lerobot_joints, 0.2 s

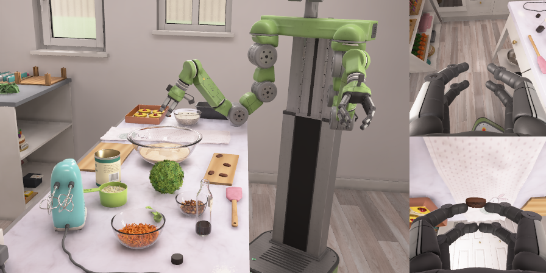R joints 40 -7 45 103 116 144 48, 410 -515 1009, 30 -42 -86, 85 52 5, 25, tips 18 -22 131, 18 18 131, -18 8 128, -18 -8 128. L joints 26 -26 84 95 127 138 -143, 475 385 1156, 64 30 -71, 43 -90 0, 31, tips 18 24 147, 18 -23 147, -18 -24 147, -18 23 147. Torso joints 702. Base. Camera 1854 785 1519, -77 -56 -30, -60 80 3
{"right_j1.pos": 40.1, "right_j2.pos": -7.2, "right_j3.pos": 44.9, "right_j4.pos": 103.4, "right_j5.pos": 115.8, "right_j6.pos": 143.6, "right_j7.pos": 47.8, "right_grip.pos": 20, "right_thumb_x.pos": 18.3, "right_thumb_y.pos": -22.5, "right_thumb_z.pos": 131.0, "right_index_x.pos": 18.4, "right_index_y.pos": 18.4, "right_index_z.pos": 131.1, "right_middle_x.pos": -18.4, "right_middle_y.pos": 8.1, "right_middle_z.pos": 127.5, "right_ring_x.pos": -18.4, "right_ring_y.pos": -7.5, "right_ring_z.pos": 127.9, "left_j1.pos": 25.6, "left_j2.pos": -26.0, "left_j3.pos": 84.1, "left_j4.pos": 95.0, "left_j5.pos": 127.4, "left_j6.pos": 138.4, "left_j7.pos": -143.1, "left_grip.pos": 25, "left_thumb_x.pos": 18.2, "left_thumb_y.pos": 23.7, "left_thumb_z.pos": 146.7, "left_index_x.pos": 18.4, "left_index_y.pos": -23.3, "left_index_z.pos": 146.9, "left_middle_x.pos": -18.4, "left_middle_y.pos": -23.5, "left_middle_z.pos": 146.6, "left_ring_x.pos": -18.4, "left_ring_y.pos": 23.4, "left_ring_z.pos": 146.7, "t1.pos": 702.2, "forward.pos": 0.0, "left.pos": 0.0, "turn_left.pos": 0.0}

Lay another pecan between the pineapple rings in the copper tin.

{"right_j1.pos": 48.8, "right_j2.pos": 1.0, "right_j3.pos": 40.6, "right_j4.pos": 97.3, "right_j5.pos": 122.2, "right_j6.pos": 139.3, "right_j7.pos": 46.2, "right_grip.pos": 8, "right_thumb_x.pos": 18.3, "right_thumb_y.pos": -16.6, "right_thumb_z.pos": 128.0, "right_index_x.pos": 18.4, "right_index_y.pos": 10.4, "right_index_z.pos": 127.1, "right_middle_x.pos": -18.4, "right_middle_y.pos": 8.3, "right_middle_z.pos": 127.6, "right_ring_x.pos": -18.4, "right_ring_y.pos": -7.2, "right_ring_z.pos": 127.8, "left_j1.pos": 25.5, "left_j2.pos": -26.1, "left_j3.pos": 84.1, "left_j4.pos": 95.0, "left_j5.pos": 127.2, "left_j6.pos": 138.4, "left_j7.pos": -143.1, "left_grip.pos": 24, "left_thumb_x.pos": 18.2, "left_thumb_y.pos": 23.8, "left_thumb_z.pos": 146.7, "left_index_x.pos": 18.4, "left_index_y.pos": -22.9, "left_index_z.pos": 147.3, "left_middle_x.pos": -18.4, "left_middle_y.pos": -24.2, "left_middle_z.pos": 146.7, "left_ring_x.pos": -18.4, "left_ring_y.pos": 23.7, "left_ring_z.pos": 147.1, "t1.pos": 702.2, "forward.pos": -0.1, "left.pos": -0.2, "turn_left.pos": 0.0}
